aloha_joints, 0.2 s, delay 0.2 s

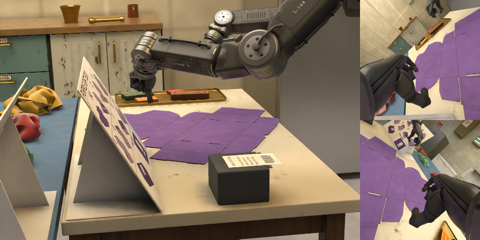R joints 44 32 -41 61 92 -60 -66, 605 -188 136, 8 19 -98, 41 89 21, 28, tips 13 11 91, 13 68 91, 5 36 63, -9 34 55, -18 32 50. L joints 33 24 -19 68 69 -64 -56, 609 190 136, 12 -17 -98, -56 80 -21, 29, tips 13 -11 91, 13 -67 91, 5 -37 63, -8 -33 55, -18 -33 50. Torso joints 780. Base. Camera -104 1609 497, 39 -89 -26, -92 -39 -3
[0.585, 0.420, -0.333, 1.181, 1.207, -1.110, -0.975, 0.36, 0.013, -0.011, 0.091, 0.013, -0.067, 0.091, 0.005, -0.037, 0.063, -0.008, -0.033, 0.055, -0.018, -0.033, 0.050, 0.760, 0.558, -0.716, 1.056, 1.602, -1.039, -1.151, 0.35, 0.013, 0.011, 0.091, 0.013, 0.068, 0.091, 0.005, 0.036, 0.063, -0.009, 0.034, 0.055, -0.018, 0.032, 0.050, 0.780, 0.000, 0.000, 0.000]

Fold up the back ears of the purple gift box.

[0.586, 0.415, -0.329, 1.173, 1.205, -1.111, -0.981, 0.36, 0.013, -0.011, 0.090, 0.013, -0.067, 0.091, 0.005, -0.037, 0.063, -0.008, -0.034, 0.055, -0.018, -0.033, 0.051, 0.760, 0.556, -0.718, 1.050, 1.605, -1.036, -1.157, 0.35, 0.013, 0.011, 0.090, 0.013, 0.068, 0.091, 0.005, 0.036, 0.063, -0.009, 0.034, 0.055, -0.018, 0.032, 0.050, 0.760, 0.000, 0.000, 0.000]
